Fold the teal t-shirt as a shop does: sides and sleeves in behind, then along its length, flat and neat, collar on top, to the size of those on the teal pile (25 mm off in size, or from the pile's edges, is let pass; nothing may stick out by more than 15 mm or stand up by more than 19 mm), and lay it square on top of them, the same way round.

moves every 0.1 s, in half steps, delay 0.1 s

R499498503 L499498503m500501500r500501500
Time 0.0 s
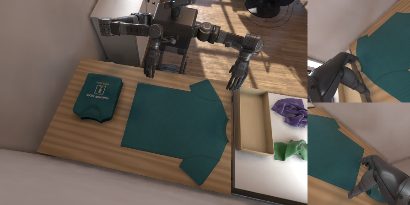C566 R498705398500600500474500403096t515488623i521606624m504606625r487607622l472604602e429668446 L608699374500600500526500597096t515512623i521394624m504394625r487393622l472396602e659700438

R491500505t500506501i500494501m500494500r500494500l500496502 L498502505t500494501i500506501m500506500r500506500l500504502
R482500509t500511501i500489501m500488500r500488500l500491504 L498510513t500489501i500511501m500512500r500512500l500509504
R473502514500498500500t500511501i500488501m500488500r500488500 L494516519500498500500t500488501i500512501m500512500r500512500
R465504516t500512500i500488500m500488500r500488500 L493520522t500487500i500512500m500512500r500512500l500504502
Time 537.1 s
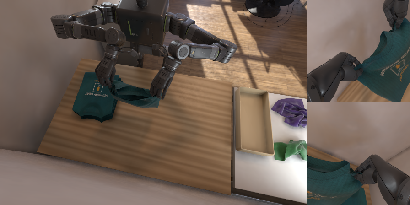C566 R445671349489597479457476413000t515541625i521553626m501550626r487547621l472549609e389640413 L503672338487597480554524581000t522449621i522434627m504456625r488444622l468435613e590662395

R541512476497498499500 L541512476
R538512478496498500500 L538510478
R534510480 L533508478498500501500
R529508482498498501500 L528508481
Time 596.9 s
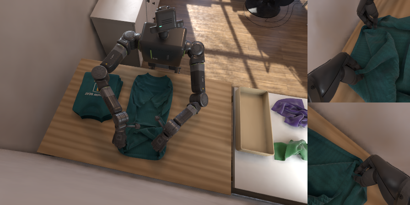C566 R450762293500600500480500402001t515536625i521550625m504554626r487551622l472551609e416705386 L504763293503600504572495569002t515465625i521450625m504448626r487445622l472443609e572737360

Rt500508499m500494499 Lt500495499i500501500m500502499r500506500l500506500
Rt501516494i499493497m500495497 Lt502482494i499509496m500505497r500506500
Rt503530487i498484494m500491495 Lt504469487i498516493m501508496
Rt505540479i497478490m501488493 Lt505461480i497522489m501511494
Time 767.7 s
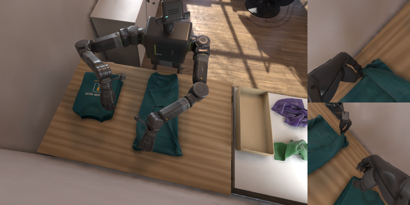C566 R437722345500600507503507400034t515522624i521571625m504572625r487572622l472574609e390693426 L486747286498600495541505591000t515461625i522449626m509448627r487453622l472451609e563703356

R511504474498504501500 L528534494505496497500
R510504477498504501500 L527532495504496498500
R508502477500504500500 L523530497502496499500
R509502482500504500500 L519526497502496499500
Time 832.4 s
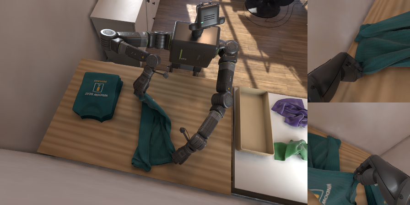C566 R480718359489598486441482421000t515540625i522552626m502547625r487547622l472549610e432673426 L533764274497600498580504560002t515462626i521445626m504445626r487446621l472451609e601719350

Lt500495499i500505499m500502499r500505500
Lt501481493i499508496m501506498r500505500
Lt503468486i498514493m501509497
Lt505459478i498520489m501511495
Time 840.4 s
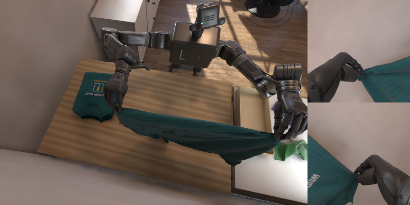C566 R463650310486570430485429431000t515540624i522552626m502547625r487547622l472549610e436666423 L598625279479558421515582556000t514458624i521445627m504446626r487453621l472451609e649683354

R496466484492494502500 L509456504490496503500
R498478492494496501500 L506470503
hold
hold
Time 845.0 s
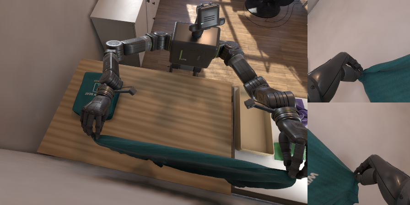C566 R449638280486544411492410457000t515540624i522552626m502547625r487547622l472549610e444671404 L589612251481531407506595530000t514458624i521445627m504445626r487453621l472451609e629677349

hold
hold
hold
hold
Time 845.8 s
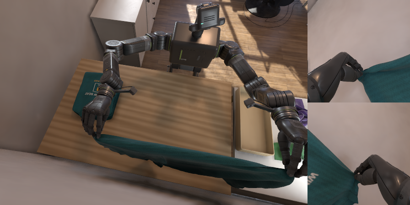C566 R450640281486544412492410456000t515540624i522552626m502547625r487547622l472549610e443671405 L589614253481533407507595532000t514458624i521445627m504445626r487453621l472451609e630679349

R505522522506500499500 L506522524506500499500
R506522524506500499500 L506522524508500498500
R506524528509500500500 L508524528508500498500
R507526530511500499500 L509526529509500500500
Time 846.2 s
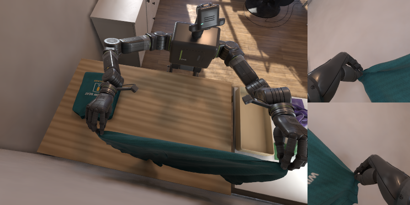C566 R450645285486549414491413452000t515540624i522552626m502547625r487547622l472549610e440672410 L590619257481537409508593536000t514458624i521445627m504445626r487453621l472451609e634683349

R508526532511500499500 L508526532509500500500
R508528532511500499500 L509528534510500497500e525512505
R507528535511500499500 L509528534510500497500e529510507
R508528536511500499500 L510528536511500499500
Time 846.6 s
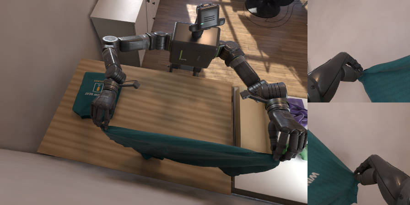C566 R452652292486555418490417446000t515540624i522552626m502547625r487547622l472549610e436674415 L591625264482543412509590542000t514458624i521445627m504445626r487453621l472451609e640687350

R506530537511500499500 L509530538512500498500
R507530539511500499500 L510530540512500498500
R509530538511500499500 L510530540512500498500
R509530538512500498500 L509532538512500498500
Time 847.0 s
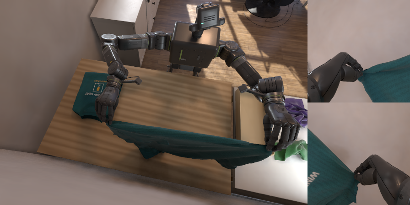C566 R453659300487562422490421439000t515540624i522552626m502547625r487547622l472549610e433676421 L593632271483550415510586549000t514458624i521445627m504445626r487453621l472451609e646690352

R509532538512500498500 L509530538510500497500
R510532540511500499500 L509532538510500497500
R507532539508500498500 L512532539512500498500
R506532537508500498500e492504527 L509532538512500498500
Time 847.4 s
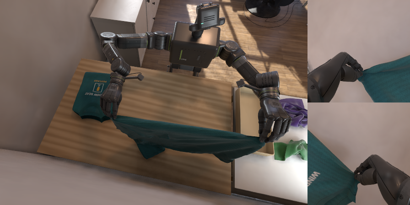C566 R455666308488568428488427433000t515540624i522552626m502547625r487547622l472549610e430678427 L594640279484557420511582556000t514458624i521445627m504445626r487453621l472451609e651693354

R508532536511500499500e492504527 L508530536511500499500
R508530536511500499500 L508530536511500499500
R507530535508500498500 L510528536510500497500
R508528532508500498500 L509528534510500497500
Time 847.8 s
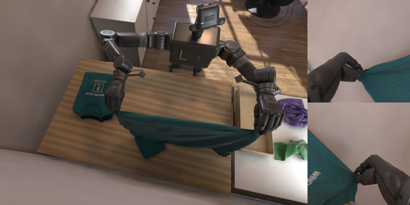C566 R457675317489573433487432428000t515540624i522552626m502547625r487547622l472549610e428681434 L596649288485565425512576563000t514458624i521445627m504445626r487453621l472451609e656696356

R508526532509500500500 L508526532508500498500
R507524530509500500500 L507524530508500498500
R506524528506500499500 L508524528509500500500
R505522527506500499500 L507522526509500500500e517500511
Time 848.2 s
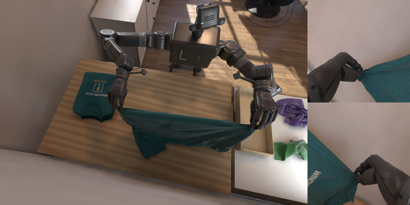C566 R458681323489577437487436424000t515540624i522552626m502547625r487547622l472549610e427682437 L597654294486569429514573567000t514458624i521445627m504445626r487453621l472451609e659698358

R504520525506500499500 L506520524508500498500
R506518524506500499500 L506516524505500497500
R504516520504500500500 L505516522506500499500
R505512518504500500500 L505514518
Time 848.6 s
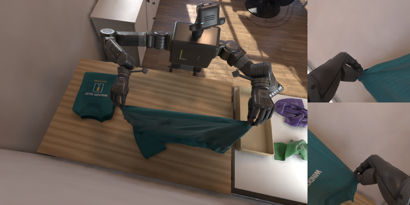C566 R459686328490580440486440422000t515540624i522552626m502547625r487547622l472549610e426685441 L598660300486573433514569571000t514458624i521445627m504445626r487453621l472451609e663698360

R504506512 L504506512
L503500505502500499500
R499498503
hold
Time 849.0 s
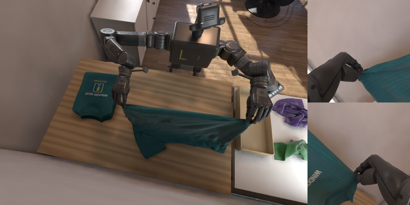C566 R460688330490581442486441421000t515540624i522552626m502547625r487547622l472549610e426685442 L599661302487574434514567573000t514458624i521445627m504445626r487453621l472451609e663699361

hold
hold
hold
hold
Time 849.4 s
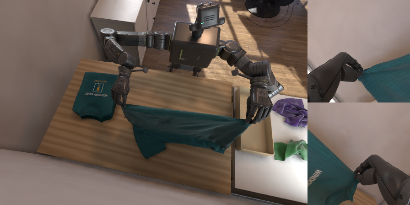C566 R459688330490581442486441421000t515540624i522552626m502547625r487547622l472549610e426685442 L599661302487574434514567573000t514458624i521445627m504445626r487453621l472451609e663699361

hold
hold
hold
hold
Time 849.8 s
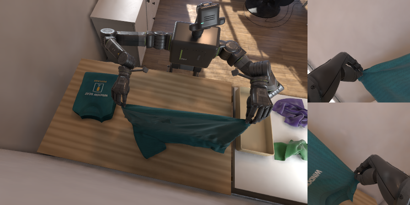C566 R459688330490581442486441421000t515540624i522552626m502547625r487547622l472549610e426685442 L599661302487574434514567573000t514458624i521445627m504445626r487453621l472451609e663699361

hold
hold
hold
hold
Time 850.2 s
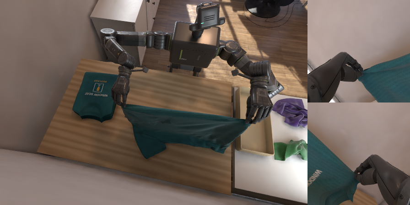C566 R459688330490581442486441421000t515540624i522552626m502547625r487547622l472549610e426685442 L599661302487574434514567573000t514458624i521445627m504445626r487453621l472451609e663699361

hold
hold
hold
hold
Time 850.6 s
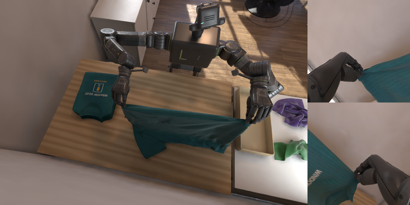C566 R459688330490581442486441421000t515540624i522552626m502547625r487547622l472549610e426685442 L599661302487574434514567573000t514458624i521445627m504445626r487453621l472451609e663699361

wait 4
R500498500 L503498501
R500498496 L503498496 B498500500
R501498493 L501498493 B495500500
R500496491 L500496491 B493500500
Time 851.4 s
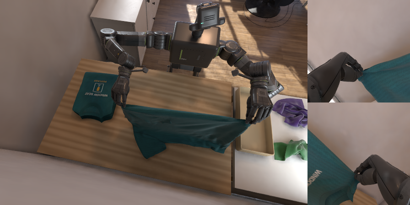C566 R459688330490581442486441421000t515540624i522552626m502547625r487547622l472549610e426685442 L599662301487574434514567573000t514458624i521445627m504445626r487453621l472451609e663699361

R498494488 L501494488 B491499500
R500496482 L500496482 B490499500
R498498479 L498498479 B488499500
R496498475 L499498476 B487500500
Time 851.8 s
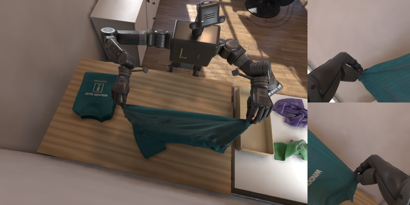C566 R460688330490581442486441421000t515540624i522552626m502547625r487547622l472549610e427684443 L599661301487574434514567573000t514458624i521445627m504445626r487453621l472451609e662699363

R498498474 L498498474 B486499500
R498496474e505486484 L499496473 B486499500
R497496472e506486481 L498498471 B485499500
R496496471 L497496472 B484499499
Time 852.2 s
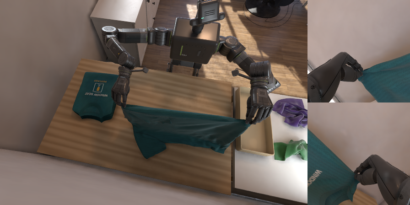C566 R459688330490581442486441421000t515540624i522552626m502547625r487547622l472549610e429682445 L599661301487574435514567573000t514458624i521445627m504445626r487453621l472451609e660699369

R498498470 L498498471 B484499499
R497496472 L498496474 B484499500
R497498472 L498498474 B485500500
R498498474 L498498474 B486500500
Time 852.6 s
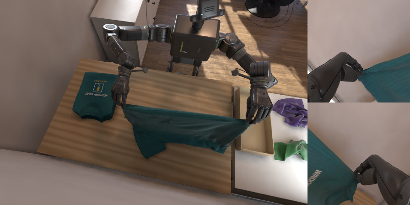C566 R459688330490581442486441421000t515540624i522552626m502547625r487547622l472549610e432681446 L599661302487575435515567573000t514458624i521445627m504445626r487453621l472451609e658699374

R499496476 L500498475 B487499500
R498498479 L499496478 B488499500
R498498483 L498496483 B490499500
R498498488 L500496487 B492500500
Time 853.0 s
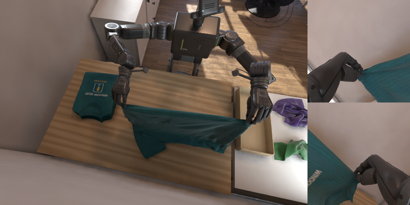C566 R459688330490581442486441421000t515540624i522552626m502547625r487547622l472549610e434680447 L599662301487574435515567573000t514458624i521445627m504445626r487453621l472451609e657699377

R499496489 L501498488 B493500500
R500498491 L501498493 B495500500
R501496497
L501496502
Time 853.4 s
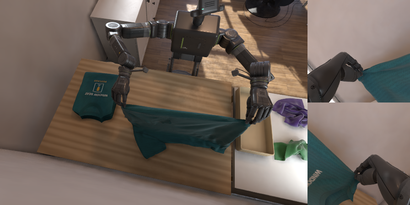C566 R460688330490581442486441421000t515540624i522552626m502547625r487547622l472549610e435680448 L599662301487574435515567573000t514458624i521445627m504445626r487453621l472451609e656699379

hold
hold
hold
hold
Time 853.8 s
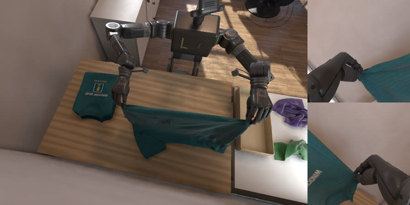C566 R459688330490581442486441421000t515540624i522552626m502547625r487547622l472549610e435680448 L599662301487574434515567573000t514458624i521445627m504445626r487453621l472451609e656698379

L502498504
R501498502 L501498502
hold
hold
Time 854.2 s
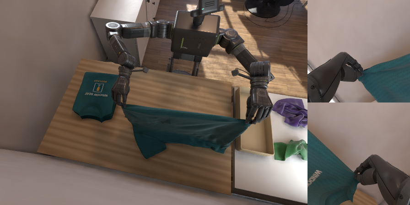C566 R459688330490581442486441421000t515540624i522552626m502547625r487547622l472549610e435680448 L599662301487574434515567573000t514458624i521445627m504445626r487453621l472451609e656699379

hold
hold
hold
hold
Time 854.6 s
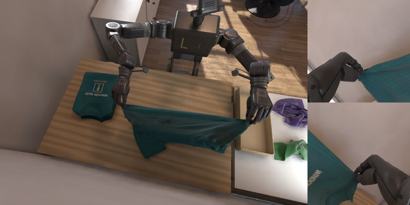C566 R460688330490581442486441421000t515540624i522552626m502547625r487547622l472549610e435680448 L599661301487574434515567573000t514458624i521445627m504445626r487453621l472451609e656698379

hold
hold
hold
R503504510 L503504510502500499500
R504510516502500499500 L504510516
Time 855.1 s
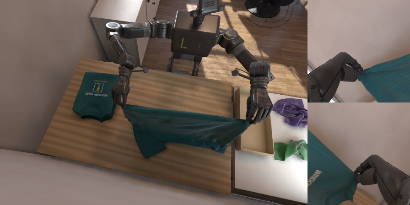C566 R460688330490581442486441421000t515540624i522552626m502547625r487547622l472549610e435680448 L599662301487574434515567573000t514458624i521445627m504445626r487453621l472451609e656698379

R504514520504500500500 L507514521504500500500
R505516522504500500500 L508518523506500499500
R506520524504500500500 L506520524506500499500
R505524527506500499500 L507522526506500499500
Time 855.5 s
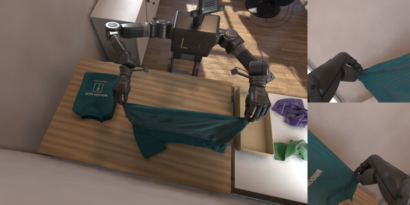C566 R460691333490582443486443419000t515540624i522552626m502547625r487547622l472549610e434681450 L599665305487576437515565575000t514458624i521445627m504445626r487453621l472451609e658700381

R506524528506500499500 L509522529508500498500
R507524530506500499500 L507524530508500498500
R508526532506500499500 L506526533509500500500
R507528535506500499500 L509528534511500499500
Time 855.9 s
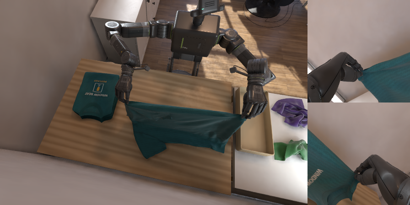C566 R461697339491584447485446417000t515540624i522552626m502547625r487547622l472549610e432683454 L601671311488580441516560578000t514458624i521445627m504445626r487453621l472451609e661702383

R507528535506500499500 L509530534510500497500
R508530536509500500500 L507530535510500497500
R508532536509500500500 L508530536511500499500
R508532536506500499500 L510530536511500499500
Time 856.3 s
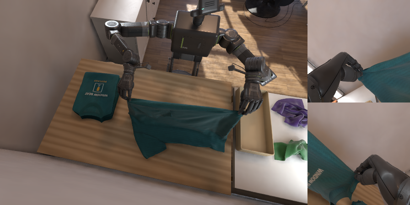C566 R463705348492587452485451414000t515540624i522552626m502547625r487547622l472549610e430687460 L602679319489584447517554583000t514458624i521445627m504446626r487453621l472451609e666705386

R508532536506500499500 L510532536508500498500
R506530537506500499500 L508532536508500498500
R508532536506500499500 L508532536508500498500
R508532536506500499500 L508530536508500498500
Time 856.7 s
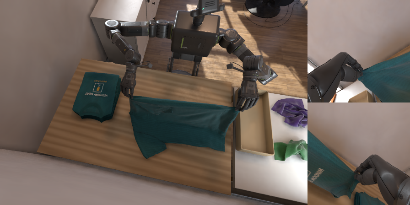C566 R465712355492589456484455412000t515540624i522552626m502547625r487547622l472549610e429690465 L604686327491588453517548586000t514458624i521445627m504446626r487453621l472451609e670708389

R507530535506500499500 L508528536506500499500e522504520
R506528533506500499500 L509528534506500499500
R506528533506500499500 L508528532506500499500
R507526530506498499500 L507528530506500499500
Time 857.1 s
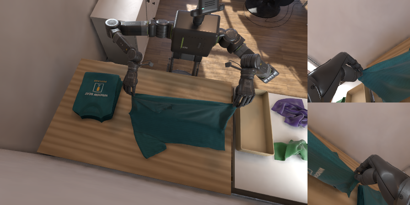C566 R466719362493591459484459410000t515540624i522552626m502547625r487547622l472549610e429691469 L605692333491589456517545588000t514458624i521445627m504446626r487453621l472451609e674709392

R506524528506498499500 L507524530506500499500
R505524527504500500500 L506522528506500499500
R505522527504500500500 L506520524504500500500
R506518524504500500500 L505518522504500500500
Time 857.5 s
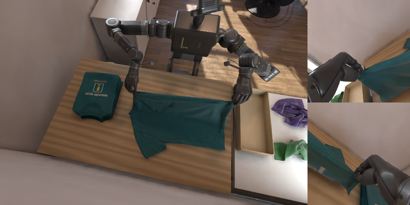C566 R467725368494593463484462409000t515540624i522552626m502547625r487547622l472549610e428693473 L606698340492591460518541590000t514458624i521445627m504446626r487453621l472451609e677710396

R504514520 L504516520504500498500
R502514517503500501500 L505514518504500498500
R501508511 L504508512
hold
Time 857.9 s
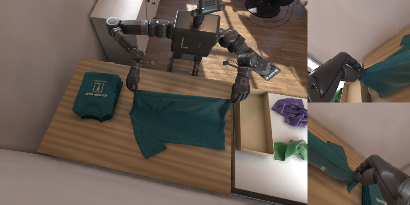C566 R468729372494593465484464408000t515540624i522552626m502547625r487547622l472549610e428695476 L607702344493592463518538591000t514458624i521445627m504446626r487453621l472451609e679711399

hold
hold
hold
hold
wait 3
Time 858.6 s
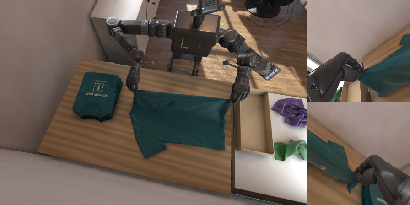C566 R468729373494594465484465408000t515540624i522552626m502547625r487547622l472549610e428695477 L607703344493593463518538591000t514458624i521445627m504446626r487453621l472451609e680711399

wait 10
R499504507502500499500 L504504507504500500500
R500512513504500498500 L505510513506502499500
R499516519506500499500 L505514518508502498500
R500518521506498499500 L504518520510502497500
R501520522506498499500 L506522524512502498500
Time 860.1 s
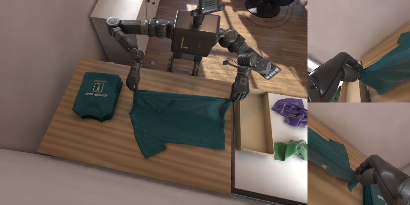C566 R468731375495595468484467407000t515540624i522552626m502547625r487547622l472549610e428695478 L608705346493594467519534592000t514458624i521445627m504446626r487453621l472451609e681711400

R501524524507498501500 L506522524512502498500
R501526527509498500500 L507524526512504498500
R503528528509498500500 L508526528514504497500
R505528527508498498500 L510526528514502497500
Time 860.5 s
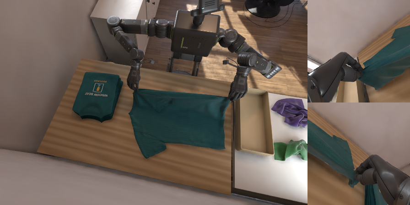C566 R468737381496596474485473405000t515540624i522553626m502547625r487547622l472549610e429697483 L609711353494597476522524594000t514458624i521445627m504446626r487453621l472451609e683711403

R506528528508498498500 L510528527514502497500
R508526528509498500500 L510528527513504495500
R507526526509496500500 L510526527512504496500
R508526523509496500500 L511524526510504497500
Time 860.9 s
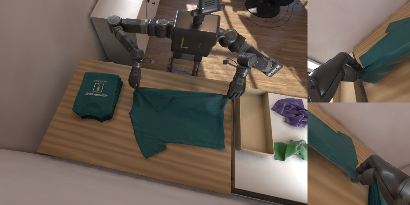C566 R470743386497598479486478403000t515540624i522553626m502547625r487547622l472549610e429698485 L611717358496599486524515596000t514458624i521445627m504446626r487453621l472451609e685711406

R509526522508498498500 L512524523510502497500
R510524519506498499500 L515522519508502498500
R511520517506498499500 L514520518508502498500
R510516515504498500500 L513516516506502499500
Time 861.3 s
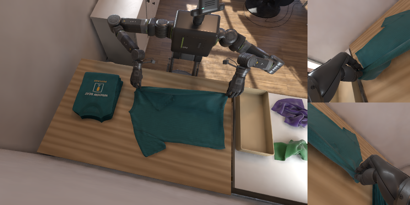C566 R472750391498599484489484402000t515540624i522553626m502547625r487547622l472549610e429698487 L614723364498600493527507596000t514458624i521445627m504446626r487453621l472451609e690710413

R507514512504498500500 L511512512506502499500
R504508507 L506506508
hold
hold
